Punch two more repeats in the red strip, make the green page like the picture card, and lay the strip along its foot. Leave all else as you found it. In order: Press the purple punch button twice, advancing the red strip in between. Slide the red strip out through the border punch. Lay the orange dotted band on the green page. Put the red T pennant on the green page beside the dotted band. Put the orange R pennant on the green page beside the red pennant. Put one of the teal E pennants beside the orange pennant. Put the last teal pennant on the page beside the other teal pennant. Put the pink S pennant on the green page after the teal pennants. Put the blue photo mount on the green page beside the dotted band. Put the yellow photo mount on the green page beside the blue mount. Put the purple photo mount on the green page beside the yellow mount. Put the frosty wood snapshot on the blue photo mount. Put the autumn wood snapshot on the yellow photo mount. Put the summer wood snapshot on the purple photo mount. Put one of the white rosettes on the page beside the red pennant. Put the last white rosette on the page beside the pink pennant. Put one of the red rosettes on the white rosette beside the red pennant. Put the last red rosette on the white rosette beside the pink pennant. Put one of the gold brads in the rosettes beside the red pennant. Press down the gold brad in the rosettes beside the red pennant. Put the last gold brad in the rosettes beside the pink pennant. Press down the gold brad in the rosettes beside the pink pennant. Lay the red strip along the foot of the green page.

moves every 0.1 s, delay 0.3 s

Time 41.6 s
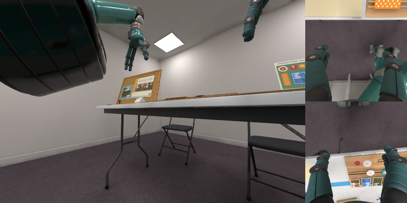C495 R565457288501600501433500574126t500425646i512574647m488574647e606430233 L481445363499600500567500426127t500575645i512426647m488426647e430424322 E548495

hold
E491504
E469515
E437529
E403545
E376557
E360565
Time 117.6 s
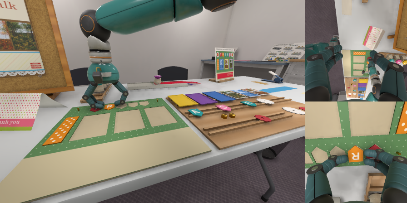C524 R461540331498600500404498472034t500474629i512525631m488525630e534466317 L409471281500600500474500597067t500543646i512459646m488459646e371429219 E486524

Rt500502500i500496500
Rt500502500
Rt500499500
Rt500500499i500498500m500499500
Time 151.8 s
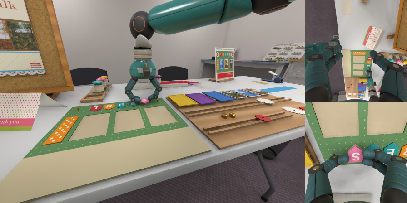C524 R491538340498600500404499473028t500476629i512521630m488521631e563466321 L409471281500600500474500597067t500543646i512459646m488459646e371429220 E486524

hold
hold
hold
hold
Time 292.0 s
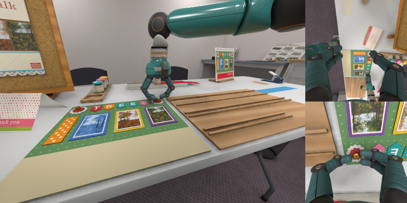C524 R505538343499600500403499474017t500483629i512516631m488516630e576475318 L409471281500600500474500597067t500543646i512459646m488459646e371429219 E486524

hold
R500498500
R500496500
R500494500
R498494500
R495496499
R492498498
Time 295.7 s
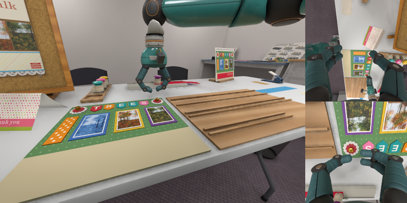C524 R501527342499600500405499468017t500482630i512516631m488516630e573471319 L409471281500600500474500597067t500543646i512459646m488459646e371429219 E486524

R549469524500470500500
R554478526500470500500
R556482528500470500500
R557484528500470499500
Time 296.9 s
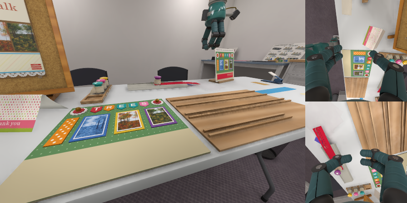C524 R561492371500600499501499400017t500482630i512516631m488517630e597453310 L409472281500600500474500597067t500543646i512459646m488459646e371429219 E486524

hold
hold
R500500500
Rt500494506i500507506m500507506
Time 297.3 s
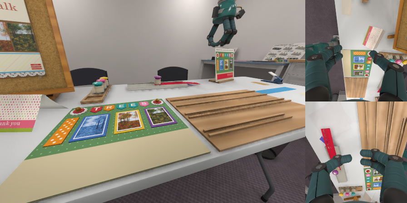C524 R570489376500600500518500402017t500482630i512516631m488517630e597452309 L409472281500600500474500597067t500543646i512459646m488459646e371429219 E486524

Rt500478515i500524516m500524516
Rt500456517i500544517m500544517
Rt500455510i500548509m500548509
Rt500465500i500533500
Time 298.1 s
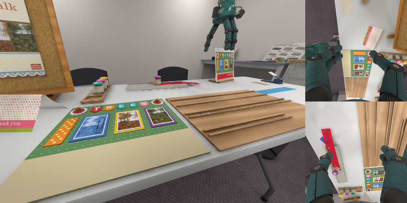C524 R570490376500600501518500402123t500430647i512570648m488570648e597452309 L409472281500600500474500597067t500543646i512459646m488459646e371429219 E486524

B508500500
B522500500
B538500501
R499503505499500500500 B550500501
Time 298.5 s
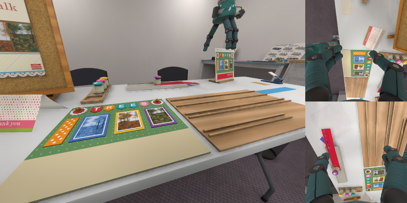C524 R570489376500600501518501402126t500425645i512574647m488574646e597452309 L409472281500600500474500597067t500543646i512459646m488459646e371429219 E486524

B556500501
B558500501
B553500502
B544500501
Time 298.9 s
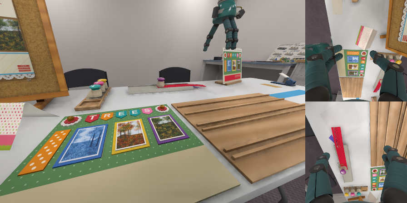C524 R570490376500600500518500402126t500425645i512574647m488574646e598452306 L409472281500600500474500597067t500543646i512459646m488459646e372429216 E486524

B531500501
B515500500
hold
hold
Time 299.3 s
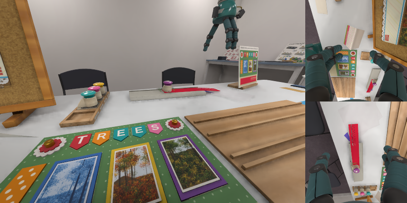C524 R570490376500600500518500402126t500425645i512574647m488574646e598452307 L409472281500600500474500597067t500543646i512459646m488459646e372429217 E486524

hold
hold
hold
hold
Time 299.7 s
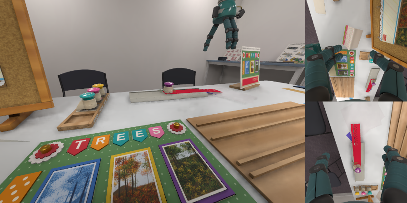C524 R570489376500600500518500402126t500425645i512574647m488574646e597452310 L409472281500600500474500597067t500543646i512459646m488459646e371429220 E486524

hold
R500504500t500506500i500494500m500494500
R500510500t500512500i500488500m500488500
R500518500t500512500i500488500m500488500
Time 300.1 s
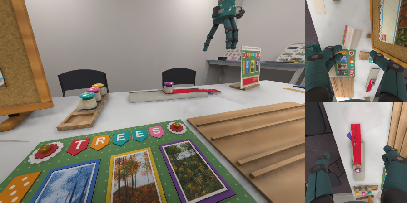C524 R570489376500600500518500402126t500425645i512574647m488574646e597452310 L409472281500600500474500597067t500543646i512459646m488459646e371429219 E486524

R501526500t500510500i500489500m500489500
R501535500t500507500i500489500m500489500
R501540500t500505500i500489500m500488500
R501542500t500505500i500489500m500489500
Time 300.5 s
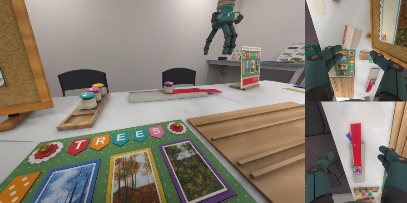C524 R570495376500600500518500402107t500437646i512561647m488561647e598454309 L409472281500600500474500597067t500543646i512459646m488459646e371429219 E486524

R501542500t500506500i500489500m500489500
R500540500t500508500i500496500m500495500
R500537500500501500500t500509500i500495500m500495500e502512498
R500529500t500509500
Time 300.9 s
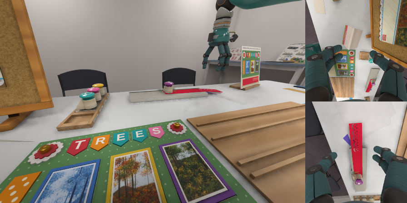C524 R570512376500600500518500402087t500444646i512548647m488548647e601461308 L409472281500600500474500597067t500543646i512459646m488459646e371429219 E486524

R500521500t500500499m500497500
R500514500t500509499i500489499m500489499
R501510500t500502500i500499500m500500499
R500507500t500503500i500499500m500499500
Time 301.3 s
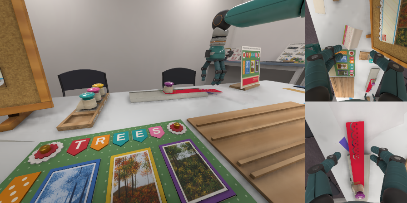C524 R570527376500600500517500402071t500454646i512543647m488542647e601467308 L409472281500600500474500597067t500543646i512459646m488459646e371429219 E486524

R500506500i500504500m500505500
Ri500503500
hold
hold
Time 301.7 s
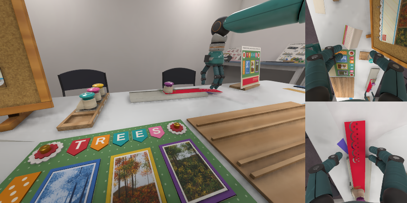C524 R570531376500600500517500402064t500457646i512539647m488539646e601469308 L409472281500600500474500597067t500543646i512459646m488459646e371429219 E486524

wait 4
R500501500i500499500m500500501
R500504499
R499506499m500499500
R499506499
R499505499
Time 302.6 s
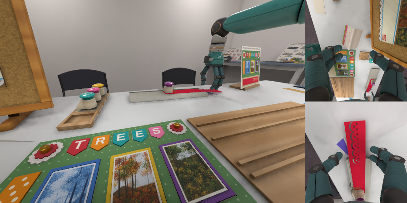C524 R570531376500600500517500402067t500458645i512541647m488542646e601470308 L409472281500600500474500597067t500543646i512459646m488459646e371429219 E486524

R499505499
R499506499
R500506500
R501506500
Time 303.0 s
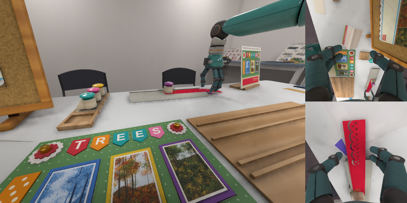C524 R570534376500600500517500402066t500458645i512541647m488540646e601471308 L409472281500600500474500597067t500543646i512459646m488459646e371429219 E486524

R500505500
R500503500
hold
hold
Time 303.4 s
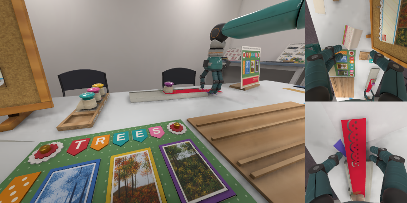C524 R570536376500600500517500402066t500458645i512541647m488540646e601472308 L409472281500600500474500597067t500543646i512459646m488459646e371429219 E486524

Rt500502500i500498500m500498500
Rt500510500i500490500m500490500
Rt500501500i500499500m500499500
Rt500501500i500499500m500499500
Rt500505500i500495500m500495500
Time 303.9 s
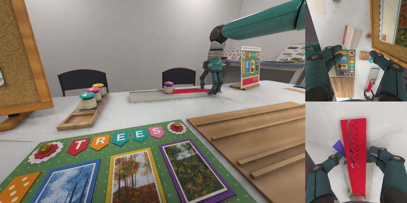C524 R570537376500600500517500402065t500458645i512540647m488540646e601472308 L409472281500600500474500597067t500543646i512459646m488459646e371429219 E486524

Rt500505500i500495500m500495500
Rt500505500i500495500m500495500
Rt500501500i500499500m500499500
Rt500502500
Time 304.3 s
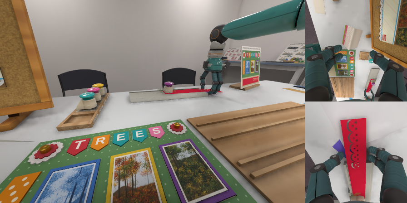C524 R570537376500600500517500402056t500463646i512536647m488536647e601472308 L409472281500600500474500597067t500543646i512459646m488459646e371429219 E486524

Ri500499500m500499500
hold
hold
hold
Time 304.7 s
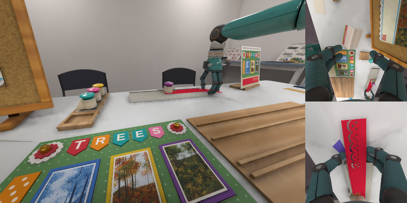C524 R570537376500600500517500402050t500465646i512533647m488533647e601472308 L409472281500600500474500597067t500543646i512459646m488459646e371429219 E486524

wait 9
R502500500
R505500501
R511500502
R515499503
R521499504
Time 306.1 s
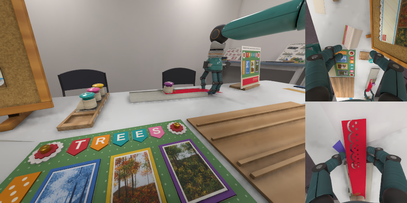C524 R571537376500600500517500402050t500466646i512533647m488533647e601472308 L409472281500600500474500597067t500543646i512459646m488459646e371429219 E486524

R525498504
R530495503
R531488502
R523474496
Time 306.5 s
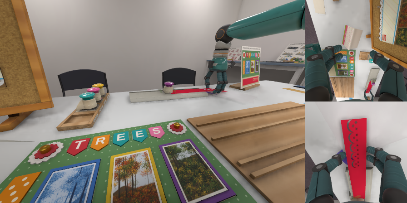C524 R578537377500600500517500402049t500466646i512533647m488533647e602472307 L409472281500600500474500597067t500543646i512459646m488459646e371429219 E486524

R513460490e515477489
R506452485500499500500
R502449483
R495452478
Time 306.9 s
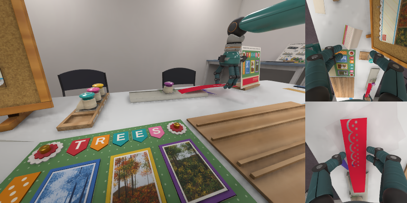C524 R589529376500600500517500402049t500466646i512533647m488533647e606469304 L409472281500600500474500597067t500543646i512459646m488459646e371429219 E486524

R487458473
R478467468499499500500
R470477464
R464488463499499500500
